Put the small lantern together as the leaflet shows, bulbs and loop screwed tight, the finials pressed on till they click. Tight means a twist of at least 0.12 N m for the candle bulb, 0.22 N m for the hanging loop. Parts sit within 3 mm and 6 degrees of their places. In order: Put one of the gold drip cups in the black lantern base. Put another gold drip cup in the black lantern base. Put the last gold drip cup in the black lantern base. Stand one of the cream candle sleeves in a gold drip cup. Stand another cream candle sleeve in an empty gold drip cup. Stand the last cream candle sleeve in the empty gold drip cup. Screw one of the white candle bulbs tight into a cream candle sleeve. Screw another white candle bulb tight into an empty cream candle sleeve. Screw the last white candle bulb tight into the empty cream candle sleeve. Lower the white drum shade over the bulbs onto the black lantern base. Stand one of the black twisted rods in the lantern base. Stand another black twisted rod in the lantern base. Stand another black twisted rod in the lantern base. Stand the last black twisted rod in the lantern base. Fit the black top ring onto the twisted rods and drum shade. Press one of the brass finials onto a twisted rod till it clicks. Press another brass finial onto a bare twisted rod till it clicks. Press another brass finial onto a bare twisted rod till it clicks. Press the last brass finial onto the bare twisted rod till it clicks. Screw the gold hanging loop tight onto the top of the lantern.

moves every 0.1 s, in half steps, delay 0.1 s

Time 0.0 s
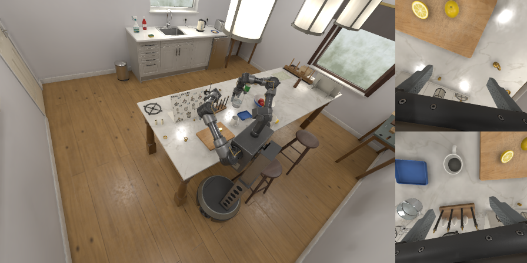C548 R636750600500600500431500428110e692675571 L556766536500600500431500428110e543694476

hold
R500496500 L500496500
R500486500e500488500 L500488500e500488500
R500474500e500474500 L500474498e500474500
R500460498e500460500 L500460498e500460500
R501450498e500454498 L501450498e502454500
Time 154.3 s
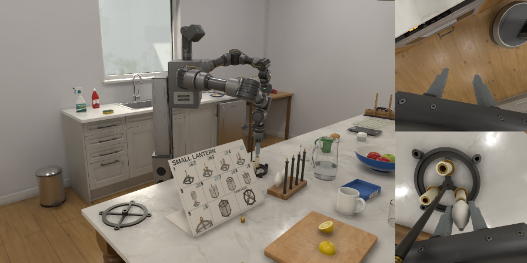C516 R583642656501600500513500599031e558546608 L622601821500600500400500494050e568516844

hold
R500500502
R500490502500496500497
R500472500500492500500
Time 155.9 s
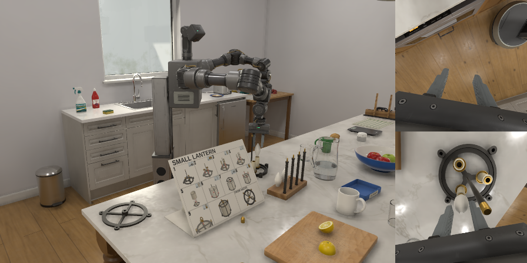C516 R583633656500600501401500516033e559535608 L623601821500600500400500494050e568516844

R500498500500386500500
R500500500500384500500e505482507
R500500500500384500500
R500500500502386500500
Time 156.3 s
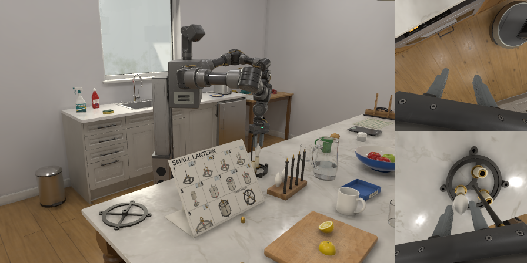C516 R583633656499600500419500442033e560533609 L623601821500600500400500494050e568516844

R500498500502386500500
R500500498500386500500e505484509
R498500500500386500500
R500500500500386500500
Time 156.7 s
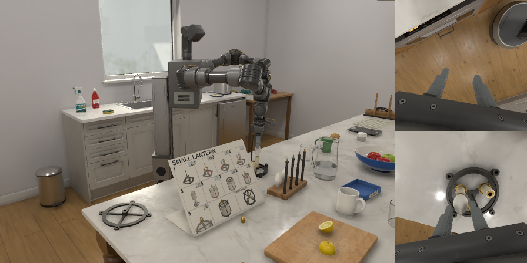C516 R583633656499600500483500402033e560531610 L623601821500600500400500494050e568516844

R500500500502386500500e497506496
R500500500500386500500
R498500498500386500500
R500498500502386500500
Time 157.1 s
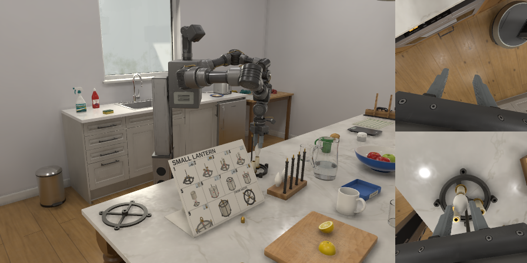C516 R583633656499600499557500418033e561530611 L623601821500600500400500494050e568516844

R500500500502386500500e497506496
R500500500500384500500
R500500500500386500500
R500498500500386500500
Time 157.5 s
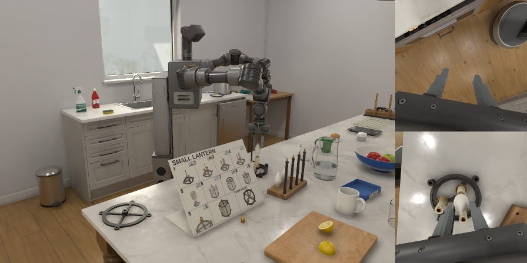C516 R583633656500600499598500482033e561530611 L623601821500600500400500494050e568516844

R500500500500386500500e497504492
R500500500500386500500
R500500500502386500500
R500500500502384500500e503478510
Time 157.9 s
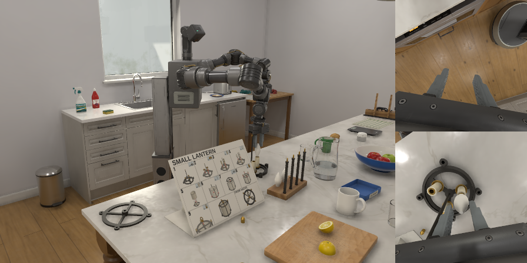C516 R583633656500600499583500556033e561530611 L623601821500600500400500494050e568516844

R500500500500408500483e506470513
R500498500500450500500
R498498500500510500500
R498500498500566500500
